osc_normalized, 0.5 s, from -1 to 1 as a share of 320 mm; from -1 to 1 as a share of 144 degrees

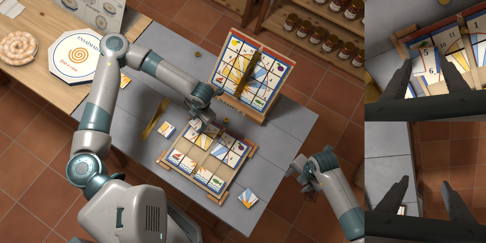R 561 -294 107, -1 1 -100, -13 -99 -1, 68. L 521 149 68, 0 1 -100, -15 -99 -1, 57. Base. Camera 60 -145 1407, 29 24 -93, 65 -76 1

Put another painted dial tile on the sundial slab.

[0.034, -0.056, -0.031, -0.002, -0.001, 0.031, -0.06, -0.165, -0.424, -0.002, -0.001, -0.002, 0.067, 0.26, 0.000, 0.000, 0.000]
